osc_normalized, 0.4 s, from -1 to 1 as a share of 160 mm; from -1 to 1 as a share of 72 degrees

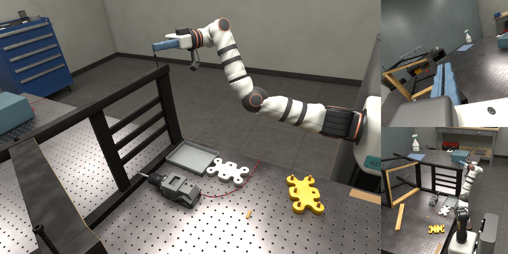R 247 -707 392, 87 -49 4, -48 -86 -15, 3. Camera 876 -182 627, -68 -47 -56, -51 86 -10

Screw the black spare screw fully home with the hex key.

[0.018, 0.003, -0.007, 0.040, 0.075, -0.055, 0.95]
